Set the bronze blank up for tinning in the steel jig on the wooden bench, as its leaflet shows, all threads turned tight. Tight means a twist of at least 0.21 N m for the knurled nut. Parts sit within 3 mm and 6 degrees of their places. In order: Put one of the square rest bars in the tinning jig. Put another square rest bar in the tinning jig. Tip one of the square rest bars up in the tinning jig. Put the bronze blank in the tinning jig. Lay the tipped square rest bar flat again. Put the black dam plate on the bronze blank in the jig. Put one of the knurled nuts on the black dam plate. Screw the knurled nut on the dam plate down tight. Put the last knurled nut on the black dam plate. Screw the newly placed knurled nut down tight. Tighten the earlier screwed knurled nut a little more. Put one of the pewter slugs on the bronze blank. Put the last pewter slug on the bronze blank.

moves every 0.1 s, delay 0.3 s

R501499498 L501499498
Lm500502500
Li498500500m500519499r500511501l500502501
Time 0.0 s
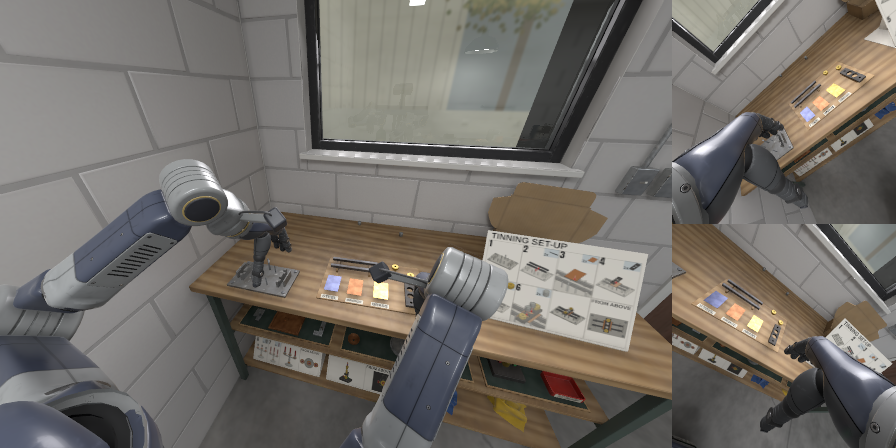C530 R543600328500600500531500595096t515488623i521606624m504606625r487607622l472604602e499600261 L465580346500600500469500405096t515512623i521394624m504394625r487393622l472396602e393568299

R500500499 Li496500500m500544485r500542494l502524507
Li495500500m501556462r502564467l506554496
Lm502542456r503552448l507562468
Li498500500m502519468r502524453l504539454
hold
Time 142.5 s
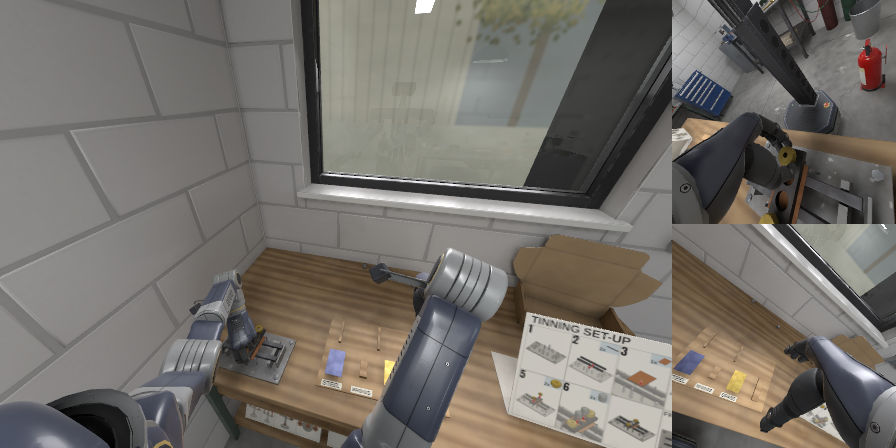C530 R543600328500600500531500595096t515488623i521606624m504606625r487607622l472604602e499600261 L425681353502600499453502588023t515473624i523435626m506435626r490457555l478458551e430614308

L500500499501462502500t501504500i500496500m500496500
L500500499501451501500t500504500i500495499m500494499r500501502l500501501
L500499498501446500500t500502500m500496499r500504504l501502505
L500499497501445500500t500501500m500498499r500501505l500501504e510530462
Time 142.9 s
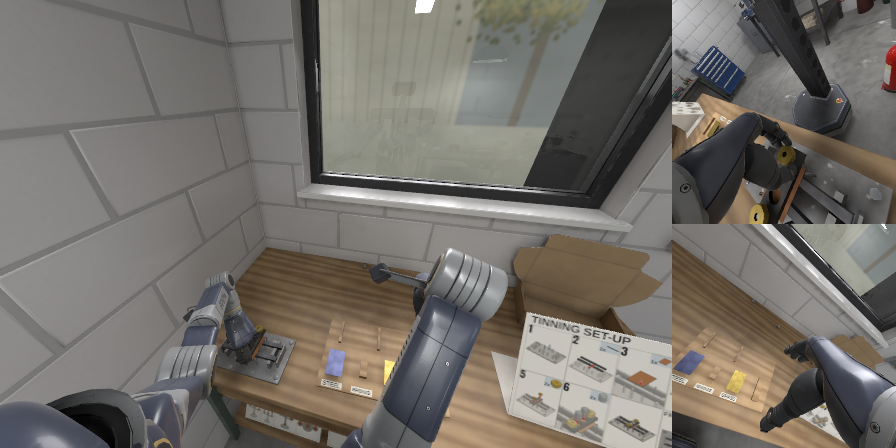C530 R543600328500600500531500595096t515488623i521606624m504606625r487607622l472604602e499600261 L424681353500600499424500565030t515476624i524431626m506432626r490457555l478458551e429618304

L501499497501445500500i500500501r500501503l501502504
L501499498501446499500i500501500m500501500r500500506l500501504
L501499498501446499500i500501500l501501504
L501499499500445500500
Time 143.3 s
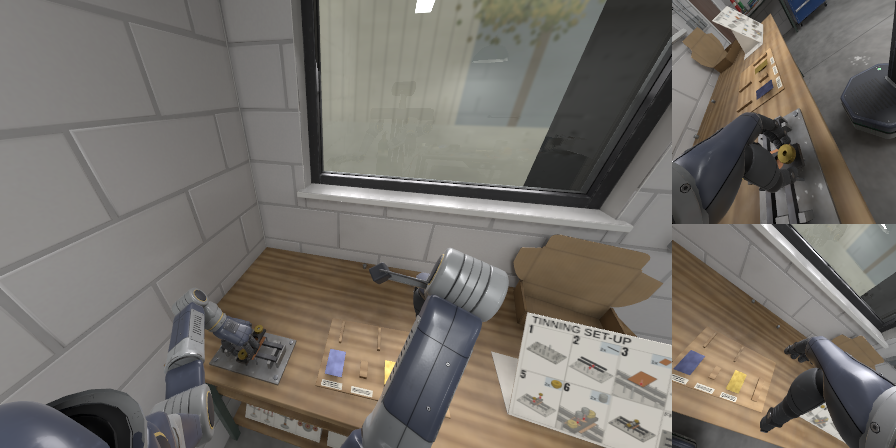C530 R543600328500600500531500595096t515488623i521606624m504606625r487607622l472604602e499600261 L424681353500600501401500487035t515478624i524428625m506428625r490459560l478460555e434631287

L501499499500445500500r500500502
L501499499501447500500l500500501
L502499499501451500500
L502499499501454500500
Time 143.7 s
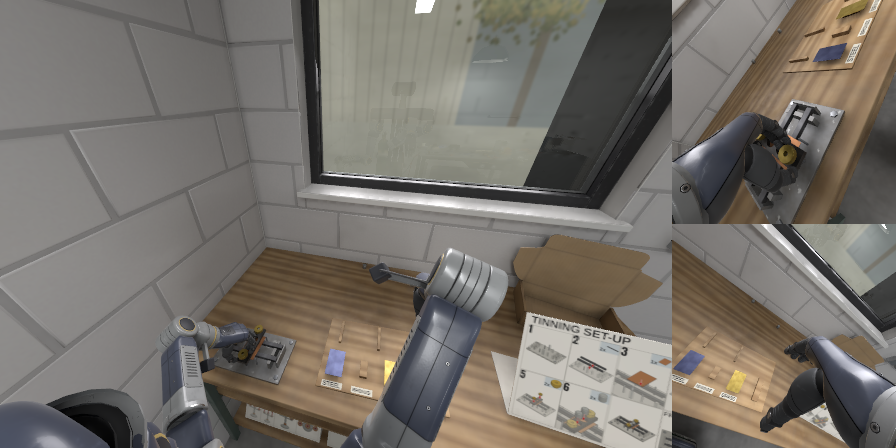C530 R543600328500600500531500595096t515488623i521606624m504606625r487607622l472604602e499600261 L424681353500600500444500417035t515478624i524429625m506429625r490460565l479461559e447639269

L502500500501457501500
L502500500501460501500
L502500500501462500500
L502499500500461500500
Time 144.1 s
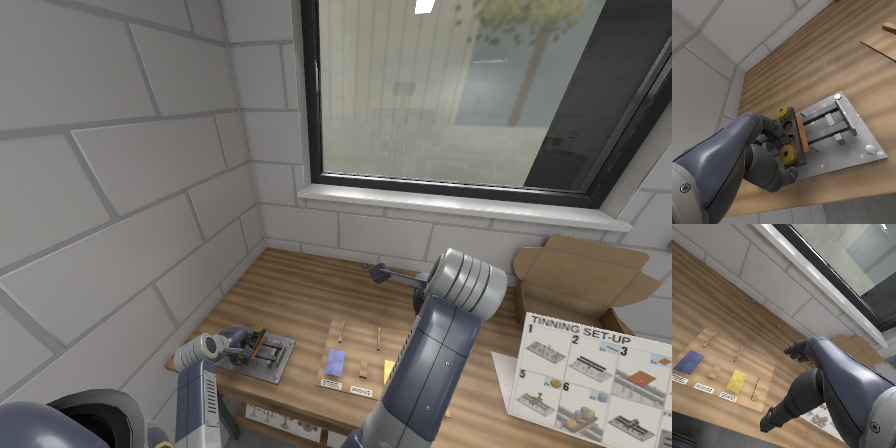C530 R543600328500600500531500595096t515488623i521606624m504606625r487607622l472604602e499600261 L424681353499600501513501401035t515478624i524429625m506429625r490460566l479461560e454641256

L502499500500459500500
L501500500500456500500
L501500500500451500500
L501499500500447500500
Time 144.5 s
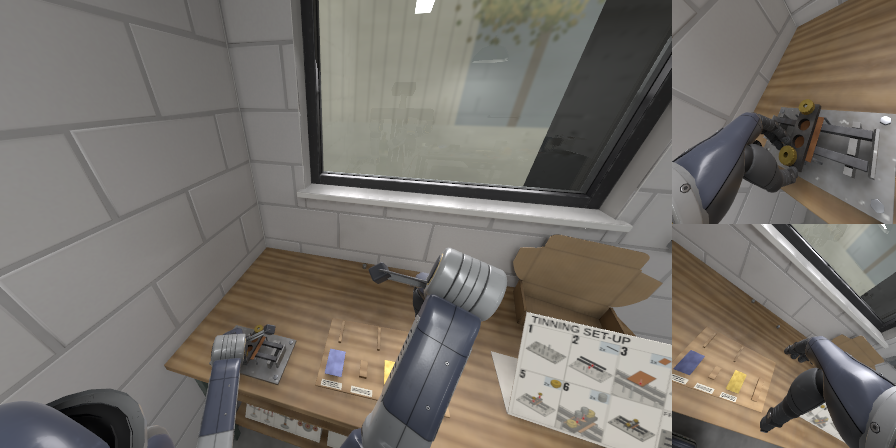C530 R543600328500600500531500595096t515488623i521606624m504606625r487607622l472604602e499600261 L424681353499600501567502426035t515478624i524429625m506429625r490460566l479461560e454641255

L501499500500446500500
L501499500500445500500
L501499499500445499500e502481557
L501499499500445499500
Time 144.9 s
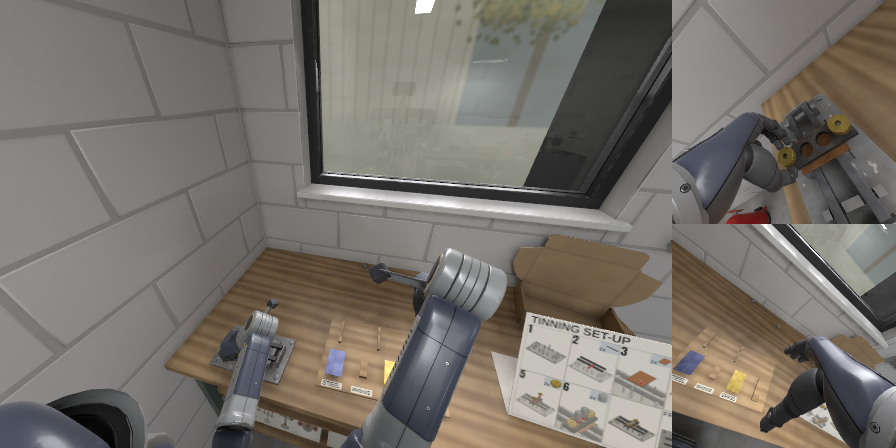C530 R543600328500600500531500595096t515488623i521606624m504606625r487607622l472604602e499600261 L424681353498600501600502494035t515478624i524429625m506429625r490460566l479461560e453639272

L500499498500444499500
L502498498500445499500
L501498499500445499500
L501498499500448499500
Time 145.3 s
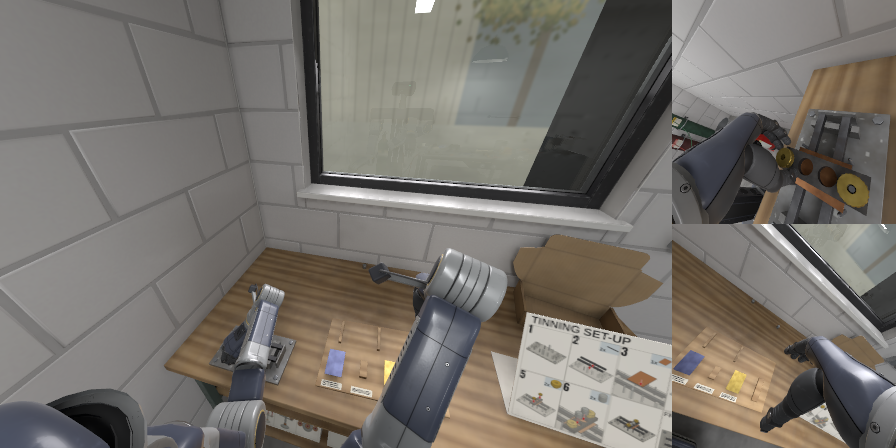C530 R543600328500600500531500595096t515488623i521606624m504606625r487607622l472604602e499600261 L424682353498600500570501571035t515478624i524429625m506429625r490460566l479461560e455630295

L501498498500457499500
L500498498501469499500
L500498498501484500500
L501498498500495500500
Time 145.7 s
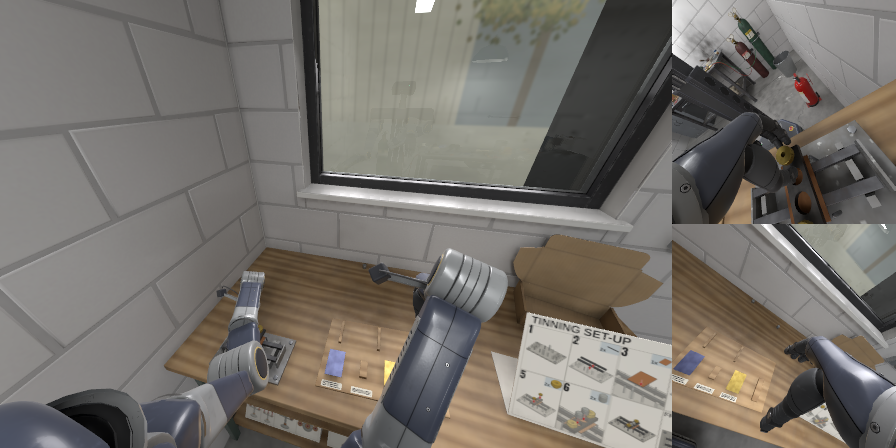C530 R543600327500600500531500595096t515488623i521606624m504606625r487607622l472604602e499600260 L424681353499600499502501600035t515478624i524429625m506429625r490460566l479461560e451617310

hold
hold
hold
hold
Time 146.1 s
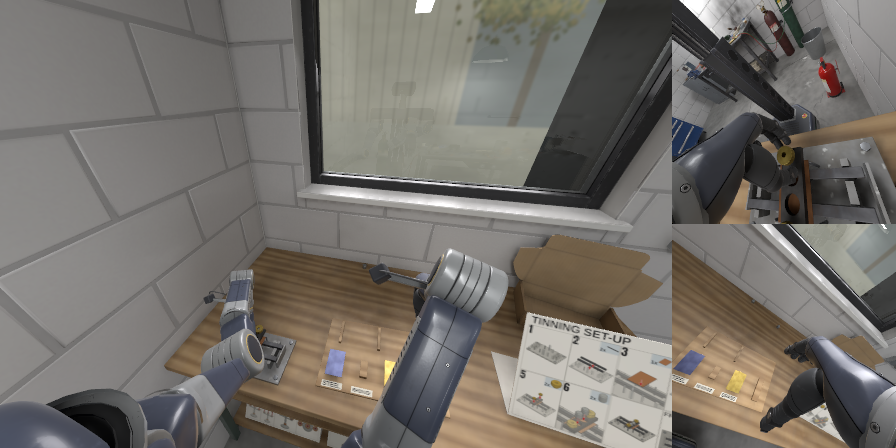C530 R543600327500600500531500595096t515488623i521606624m504606625r487607622l472604602e499600261 L424681353499600499487501599035t515478624i524429625m506429625r490460566l479461560e449615312

L500499498
L500499498
L500499498
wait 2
L501499498500501500500t500495500i500505500m500505500
L501499498500502500500
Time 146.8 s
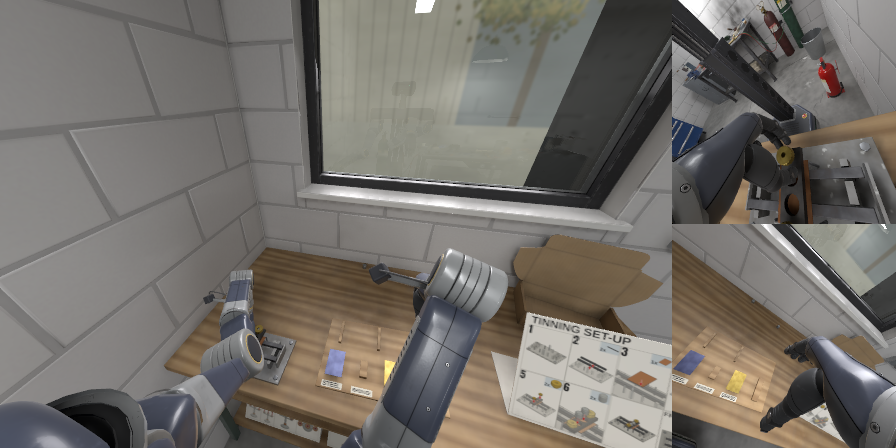C530 R543600327500600500531500595096t515488623i521606624m504606625r487607622l472604602e499600261 L424681353499600499487501599035t515478624i524429625m506429625r490460566l479461560e449615312

L502498498500503500500t500495500i500505500m500505500
L502498498500505500500t500496500i500505500m500501500
L501498498500513500500t500498500i500505500
L501499498500524500500i500501500m500502500
L501499498500538500500t500494498i499501499m500504498r500500499l500500499
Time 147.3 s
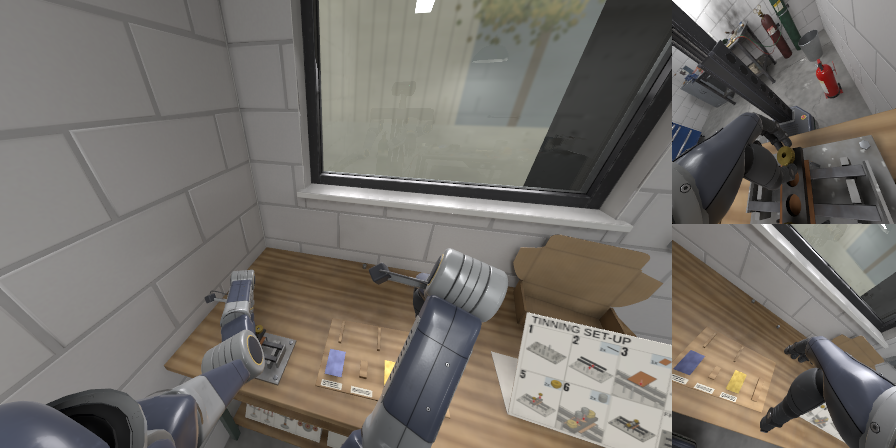C530 R543600328500600500531500595096t515488623i521606624m504606625r487607622l472604602e499600261 L424681353499600499492501600025t515474625i524434626m506433626r490460566l479461560e450616311

L501499499500549500500t500490497i499503498m500506498r500500497l501500497
L502499498500554500500t500488497i499505499m500506498
L502499498500555500500t499489497r500500497
L501499497500555501500r500500497l501500497
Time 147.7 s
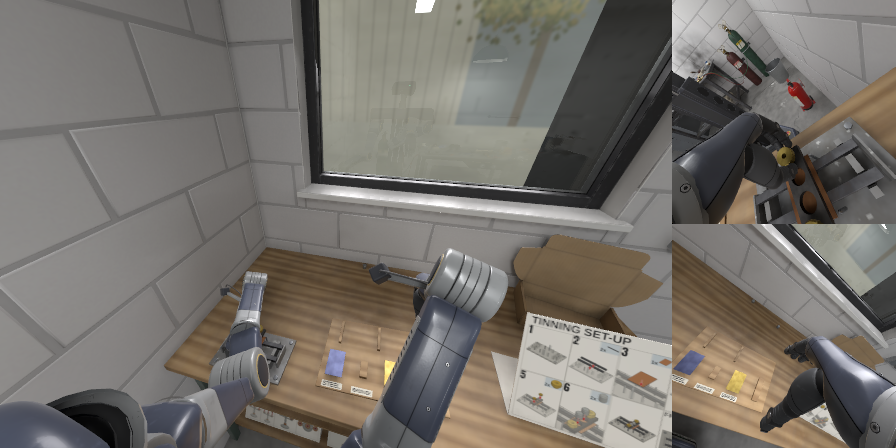C530 R543600327500600500531500595096t515488623i521606624m504606625r487607622l472604602e499600260 L424681353499600499545501589024t516473624i523435625m506434625r490460565l479461559e454624302

L501499497500555501500t497489497
L501499497500555500500r500500497
L500499497500554500500r500500497l500500498
L500499497501554501500
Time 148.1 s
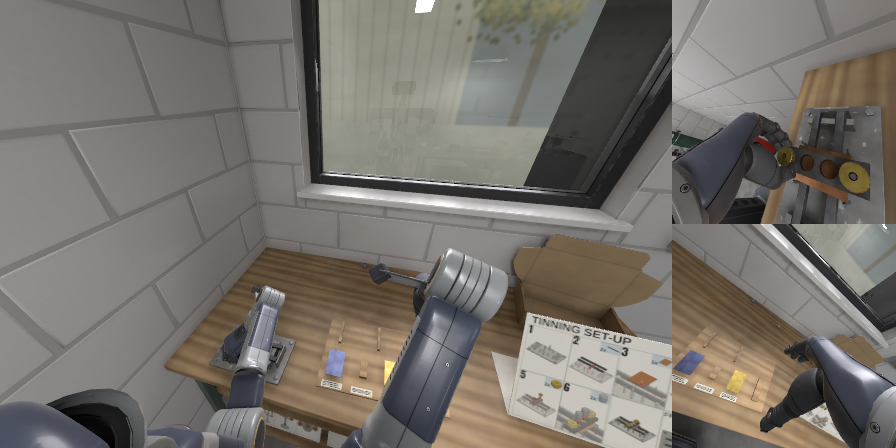C530 R543600327500600500531500595096t515488623i521606624m504606625r487607622l472604602e499600261 L424681353499600500597501526023t517472624i524436626m506434625r490460561l480461555e454636281

L500499497501554501500
L499499496500549500500t496490497r499499498l500499499
L499499497500544500500
L498499497501541500500
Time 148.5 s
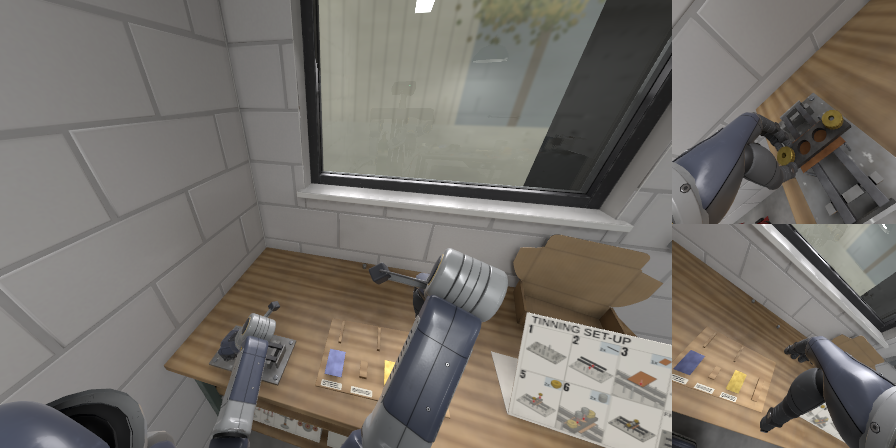C530 R543600328500600500531500595096t515488623i521606624m504606625r487607622l472604602e499600261 L425681353499600500584501445023t517472624i524435626m506434626r491460558l479461553e453641260

L498499497501540500500i499505498r500499499l500499499
L497499497501539500500
L497499498501539500500
L497498498500541500500t498491498r500499499l500499499
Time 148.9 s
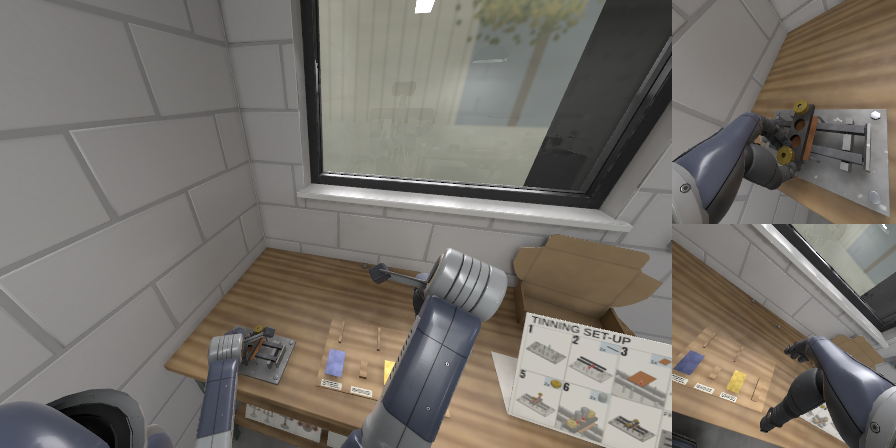C530 R543600328500600500531500595096t515488623i521606624m504606625r487607622l472604602e499600261 L425681353499600500533501406023t515472624i524435626m506433626r490459557l479460552e455641253

L497499499500544500500
L497499499500549499500
L497498499500552499500
L497499500500554499500
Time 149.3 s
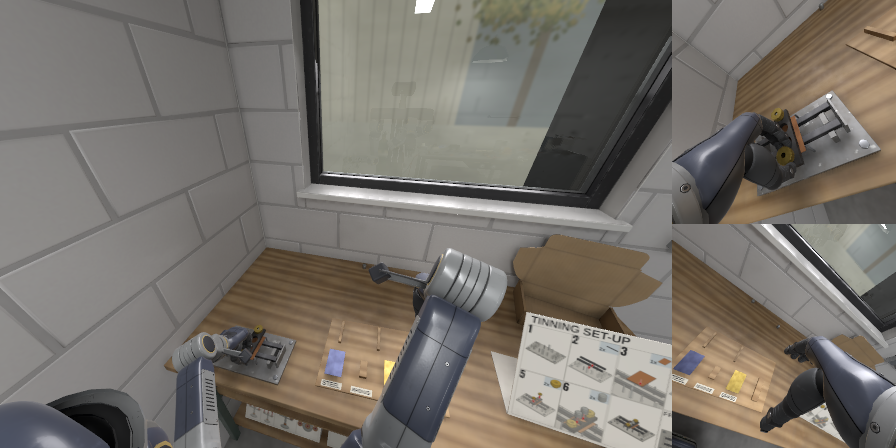C530 R543600328500600500531500595096t515488623i521606624m504606625r487607622l472604602e499600261 L425682353499600501470500405023t515472624i524435625m506433626r490458556l478459551e452641262

L498499500500555500500e463481543
L498498500500554500500
L498498501500554500500
L499498501499554500500
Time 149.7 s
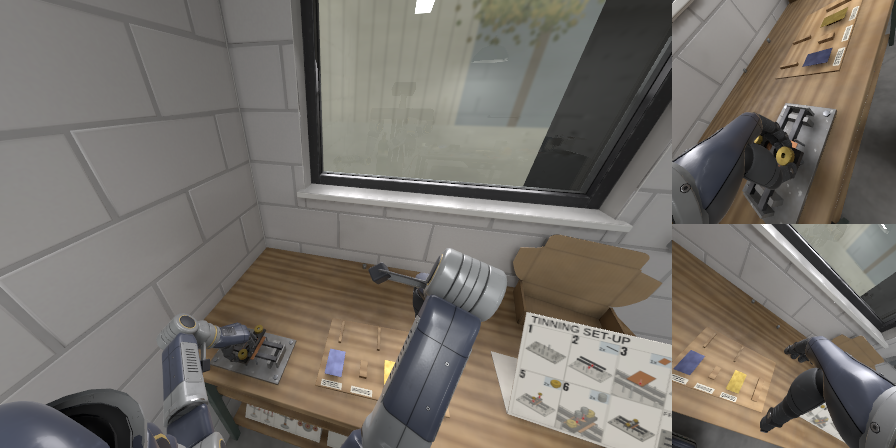C530 R543600328500600500531500595096t515488623i521606624m504606625r487607622l472604602e499600261 L425682353500600501410500457023t515473624i523436625m506434625r490458556l478458551e439635281

L500498501499554500500
L500499501500555500500
L500498500500552500500
L501498500500543500500
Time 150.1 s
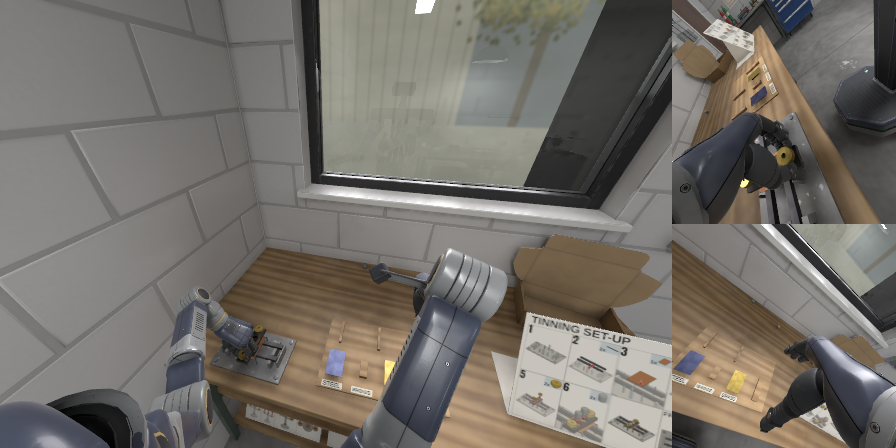C530 R543600328500600500531500595096t515488623i521606624m504606625r487607622l472604602e499600261 L425682353500600500408500538023t515472624i523436625m506434625r490458556l478458551e429623298

L501498500499531500500
L501498500499516500500
L501498499500505500500t497489497i500504499r500499500
hold
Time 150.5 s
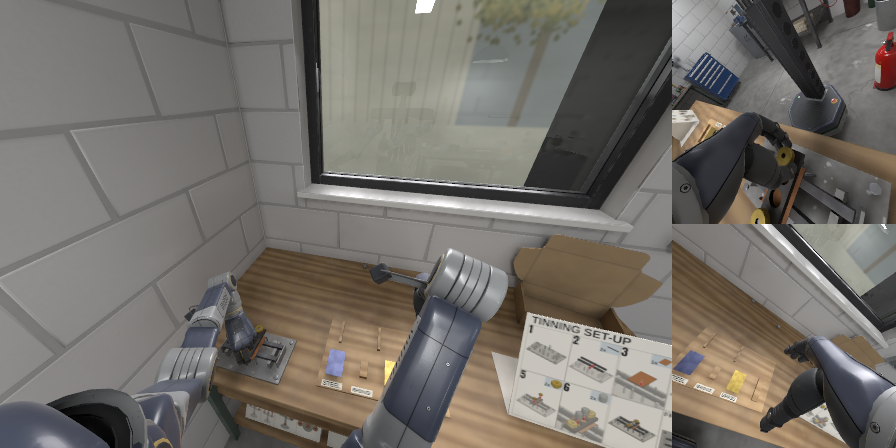C530 R543601328500600500531500595096t515488623i521606624m504606625r487607622l472604602e499600261 L424682353500600499450501587023t515472624i523436625m506434625r490458556l478458551e430615307

hold
L502498500500498500500t498493498i499502499m500504498
L502498500500494500500t500498500i500501500m500501500
L503498500500485500500t500501500i500499500m500499500
